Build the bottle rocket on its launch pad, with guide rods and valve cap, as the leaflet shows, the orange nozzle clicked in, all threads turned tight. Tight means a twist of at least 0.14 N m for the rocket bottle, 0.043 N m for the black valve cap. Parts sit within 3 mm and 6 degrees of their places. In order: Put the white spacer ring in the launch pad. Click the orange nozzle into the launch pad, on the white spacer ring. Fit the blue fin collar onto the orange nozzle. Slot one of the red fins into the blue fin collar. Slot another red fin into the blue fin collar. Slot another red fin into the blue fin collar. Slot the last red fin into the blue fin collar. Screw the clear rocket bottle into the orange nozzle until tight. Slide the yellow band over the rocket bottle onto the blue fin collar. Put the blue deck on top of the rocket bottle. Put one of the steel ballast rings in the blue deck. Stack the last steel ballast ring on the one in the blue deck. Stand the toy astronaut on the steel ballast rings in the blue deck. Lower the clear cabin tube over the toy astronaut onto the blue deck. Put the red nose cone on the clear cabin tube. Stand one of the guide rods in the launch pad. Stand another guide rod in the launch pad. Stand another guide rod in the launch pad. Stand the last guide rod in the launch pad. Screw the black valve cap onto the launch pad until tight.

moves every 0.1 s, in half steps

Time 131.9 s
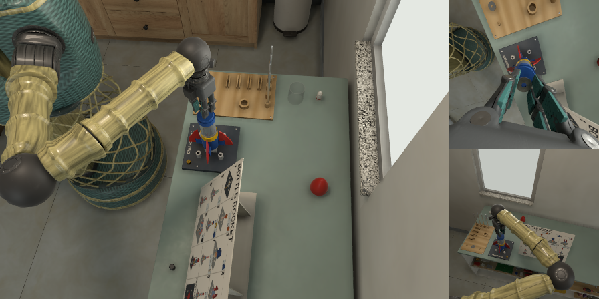C562 R472742414501600499574499433025e385682330

hold
hold
hold
hold
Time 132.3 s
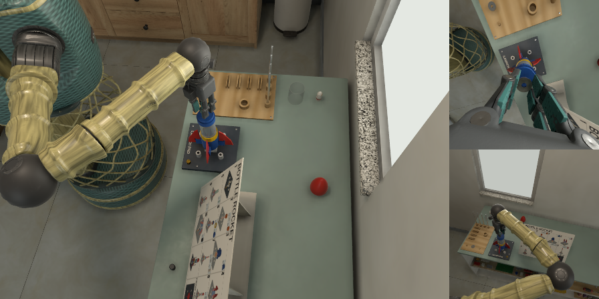C562 R472742414501600499574499433025e385682330

hold
R499504504e504508499
R497506505e508514499
R499510503e508518498
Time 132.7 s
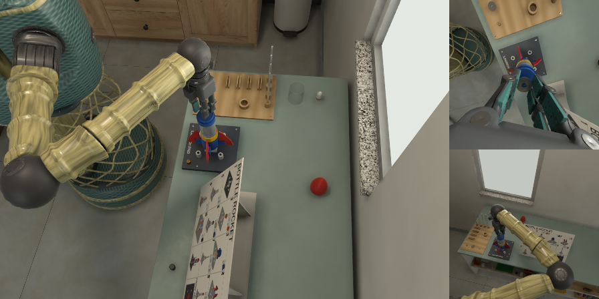C562 R472743415501600499574499433025e386684330

R501510502e504520494
R500510500e503514497
R498508501e502506499
R499508503e502506499
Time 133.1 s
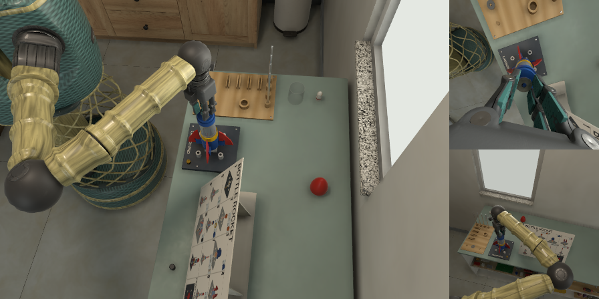C562 R472745415501600499574499433025e387687329

R501510502
R500510500
R500508500
R499506503
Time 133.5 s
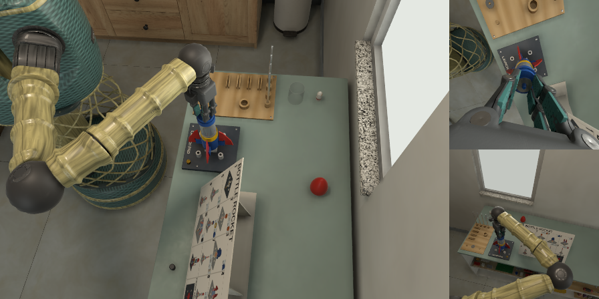C562 R472748415501600499574499433025e387688329

R499504503
hold
hold
hold
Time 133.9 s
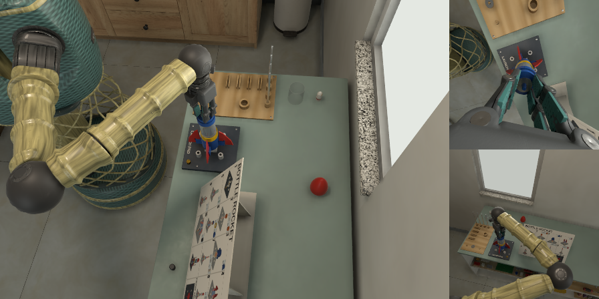C562 R472748415501600499574499433025e387688329

R500500500500500500510
hold
R499500503498500501514
R499498503
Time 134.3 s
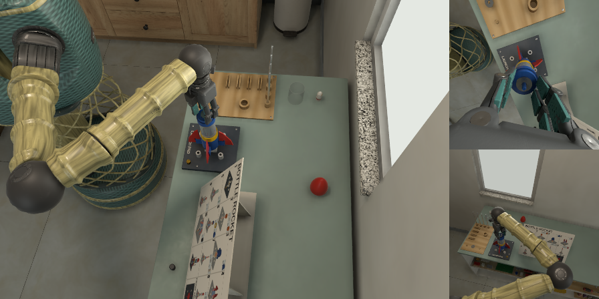C562 R472749415501600498574498433043e387688329

hold
hold
R500490500
R501474502
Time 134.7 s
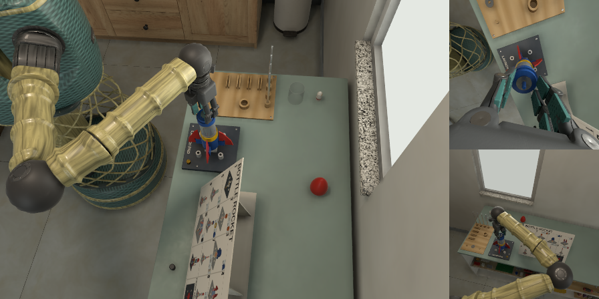C562 R472747415501600498574499433043e387687329

R499458504
R500444506e499488503
R508458518e515492508
R524492543e540476525
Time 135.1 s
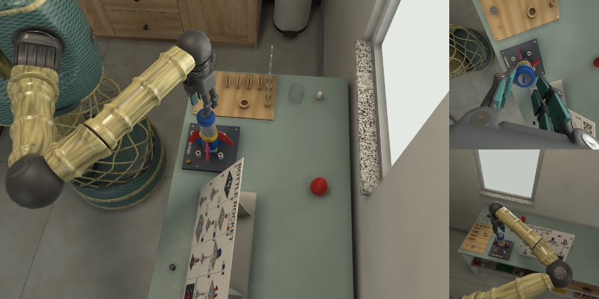C562 R473738418501600499574498433043e388685331

R532524565500500500505
R531542582
R518552587
R503556587e562470549
